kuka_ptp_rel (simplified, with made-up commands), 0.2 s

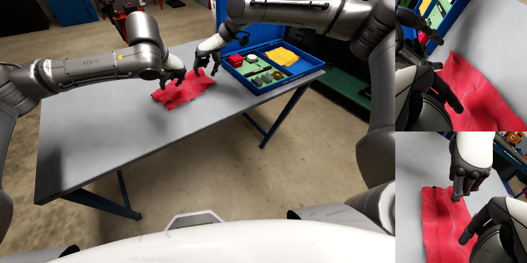R joints 89 57 -79 94 120 -52 -38, 681 -120 908, 5 1 -100, 10 99 2, 28, tips 14 20 134, 16 81 135, 7 47 80, -11 43 71. L joints 76 43 -66 117 59 -78 22, 629 28 901, 23 31 -92, -49 86 17, 28, tips 14 -20 134, 16 -82 135, 7 -47 80, -11 -43 71. Torso joints 581. Base. Head -8 54. Camera 128 -10 1270, 58 -8 -81, -14 -99 0

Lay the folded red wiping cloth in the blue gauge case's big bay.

R: PTP_REL {A1 -1.84, A2 -3.35, A3 2.98, A4 -2.27, A5 1.65, A6 -4.09, A7 -11.43}
R: GRIP(27.3)
L: PTP_REL {A1 -0.68, A2 -2.36, A3 2.31, A4 -10.24, A5 5.77, A6 6.09, A7 -5.83}
L: GRIP(28.0)
SET_torso({t1 1.9})
